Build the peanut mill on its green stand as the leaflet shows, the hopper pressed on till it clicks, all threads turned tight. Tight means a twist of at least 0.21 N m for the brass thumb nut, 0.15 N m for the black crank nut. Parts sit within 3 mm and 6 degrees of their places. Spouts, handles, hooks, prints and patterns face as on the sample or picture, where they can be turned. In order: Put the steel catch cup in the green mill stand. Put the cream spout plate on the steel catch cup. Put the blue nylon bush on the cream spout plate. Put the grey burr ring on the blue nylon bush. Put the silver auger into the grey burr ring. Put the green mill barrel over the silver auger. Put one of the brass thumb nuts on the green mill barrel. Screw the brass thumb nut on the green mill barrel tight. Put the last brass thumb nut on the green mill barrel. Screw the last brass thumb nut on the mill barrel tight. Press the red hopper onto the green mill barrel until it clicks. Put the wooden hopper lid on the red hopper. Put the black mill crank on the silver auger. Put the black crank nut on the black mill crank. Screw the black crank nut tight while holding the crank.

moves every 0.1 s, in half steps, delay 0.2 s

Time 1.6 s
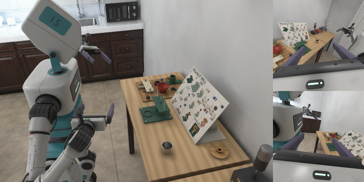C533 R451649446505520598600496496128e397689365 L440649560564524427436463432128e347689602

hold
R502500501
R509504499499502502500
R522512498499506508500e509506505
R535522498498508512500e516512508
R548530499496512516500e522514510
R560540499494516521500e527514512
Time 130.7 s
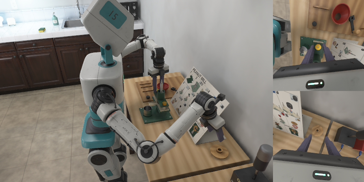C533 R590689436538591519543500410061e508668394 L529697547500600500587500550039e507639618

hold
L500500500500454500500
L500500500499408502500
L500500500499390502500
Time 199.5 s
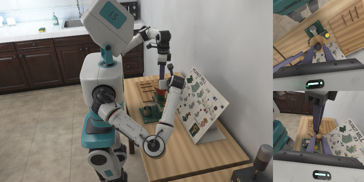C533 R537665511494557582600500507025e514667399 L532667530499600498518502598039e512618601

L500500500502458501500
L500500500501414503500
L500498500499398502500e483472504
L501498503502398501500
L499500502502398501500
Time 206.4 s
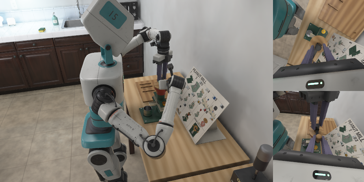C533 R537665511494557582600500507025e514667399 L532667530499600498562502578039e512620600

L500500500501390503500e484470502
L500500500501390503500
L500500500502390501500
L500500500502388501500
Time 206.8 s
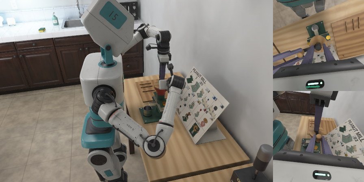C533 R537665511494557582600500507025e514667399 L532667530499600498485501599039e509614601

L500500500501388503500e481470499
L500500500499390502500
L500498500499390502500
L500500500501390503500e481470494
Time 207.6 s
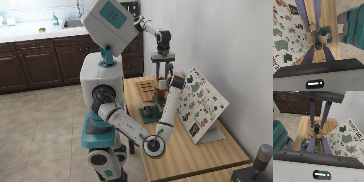C533 R537665511494557582600500507025e514667399 L532667530499600498403498476039e502602599

L498498499501390503500
L500498500501390503500e473466482
L500500500502390501500
L500500500502390501500
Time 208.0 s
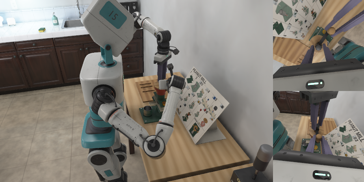C533 R537665511494557582600500507025e514667399 L532667530498600498453498412039e497595597

L500500500501390503500
L500500500501390503500
L500500500502390501500e480480481
L500500500502390501500e490492492
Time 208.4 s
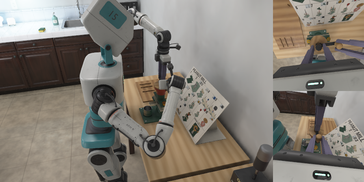C533 R537665511494557582600500507025e514667399 L532667530499600498534499406039e491588592

L500500500501388503500e500502500
L500500500501388503500e502502501
L500500500501396503461e497496497
L500500500502430501500
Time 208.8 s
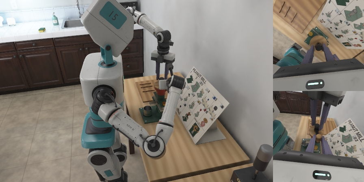C533 R537665511494557582600500507025e514667399 L532667530499600498593500463039e489586590

L500500500500466500500
L500500500500488500500
hold
hold
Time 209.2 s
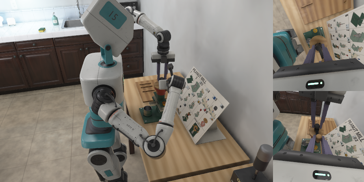C533 R537665511494557582600500507025e514667399 L532667530499600498600501507029e487584589

L500500500500500500500
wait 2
L500500500500546500500
L500500500498592499500
L500500500498610499500
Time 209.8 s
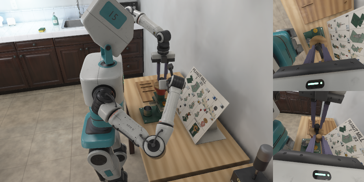C533 R537665511494557582600500507025e514667399 L532667530499600498600501507029e487584589

L499500502498610499500
L500500500498610499500
L500500500499610497500e525530519
L500500500498610499500
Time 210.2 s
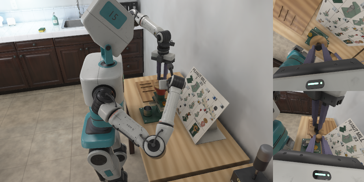C533 R537665511494557582600500507025e514667399 L532667530499600498577500437029e494591594

L499500502498610499500
L499500502498612499500e520530515
L497500501498612499500
L497500501498610499500
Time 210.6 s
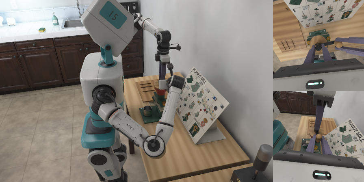C533 R537665512494557582600500507025e514667399 L533667530499600499505499400029e499598598

L499500502498610499500
L499500502498610499500e517528507
L499500502498610499500
L499500502498610499500
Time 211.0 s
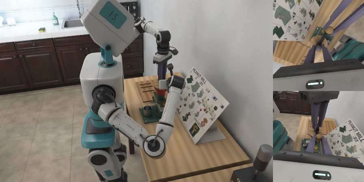C533 R537665512494557582600500507025e514667399 L532667530499600498429498429029e504605600

L499500502498612499500
L499500502499612497500e514524502
L500500500499610497500
L500500500501610498500
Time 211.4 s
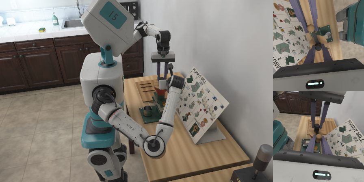C533 R537665512494557582600500507025e514667399 L532667530499600498400499505029e508612601

L499500502501610498500
L499500502498610499500e512522498
L499500502498612499500e500502500
L499500502501612498500
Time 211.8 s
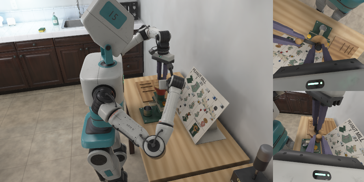C533 R537665512494557582600500507025e514667399 L532667530499600498436501577029e511617601

L500500500501610498500e501498498
L500500500501610498500e498494499
L499500502499604497510
L500500500501572498500
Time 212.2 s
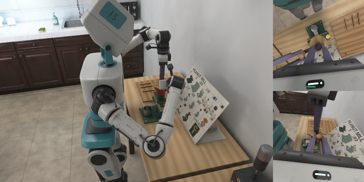C533 R537665511495557582600500507025e514667399 L532667530499600498515502599029e512618601

L500500500500536500500
L500500500500514500500
hold
hold
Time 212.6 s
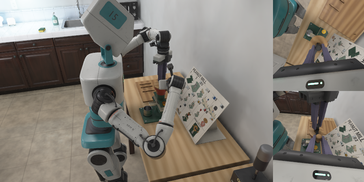C533 R537665511494557582600500507025e514667399 L532667530499600498564502577032e513620601

hold
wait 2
L500500500502452501500e493484501
L500500500501406503500
L500500500501390503500
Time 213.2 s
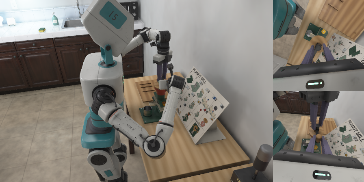C533 R537665511494557582600500507025e514667399 L532667530499600498562502578039e512619600

L500500500501390503500e484472502
L500500500501390503500
L500498500500390500500
L500500500502388501500e485472500
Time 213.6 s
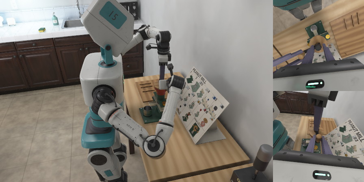C533 R537665511494557582600500507025e514667399 L532667530499600499495501600039e510615601

L500500500501388503500
L501500498499390502500
L500500500501390503500e479470498
L499500502501390503500
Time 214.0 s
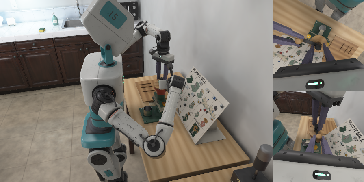C533 R537665511494557582600500507025e514667399 L532667530499600499422500563039e507609601

L500498500502390501500
L500500500502390501500e478468491
L500500500501388503500
L498500499501388503500
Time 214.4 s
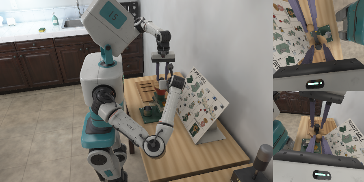C533 R537665511494557582600500507025e514667399 L532667530499600498401499485039e503603600

L500500500502390501500e475468488
L500500500502390501500
L500500500501390503500
L500500500501390503500e472466480
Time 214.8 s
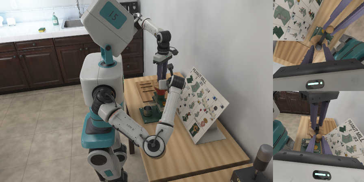C533 R537665511494557582600500507025e514667399 L532667530499600499445498417039e498596597

L500500500502390501500
L500498500502390501500
L500500500502390501500e480476481
L500500500501390503500e486486486
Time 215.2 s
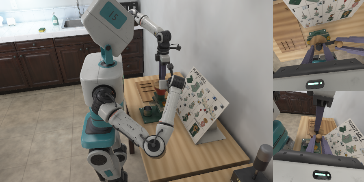C533 R537665511494557582600500507025e514667399 L532667530499600498525499403039e492589593

L500500500501390503500e495496496
L500500500502388501500e500500500
L500500500502396501461
L500500500501428503500
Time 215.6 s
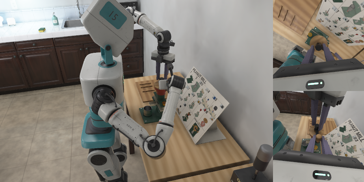C533 R537665511494557582600500507025e514667399 L532667530499600498593500463039e488585590

L500500500499464502500
L500500500500488500500
hold
L500500500
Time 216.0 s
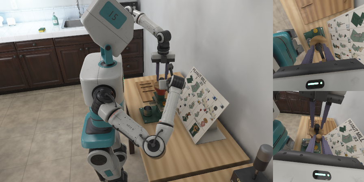C533 R537665511494557582600500507025e514667399 L532667530499600498600502508029e486583588

hold
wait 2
L500500500500546500500
L500500500499592497500
L500500500498608499500
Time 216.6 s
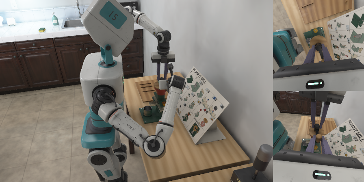C533 R537665511494557582600500507025e514667399 L532667530499600498600501503029e488585589

L500500500498610499500
L500500500499610497500
L500500500496610498500e523530522
L500500500496610498500
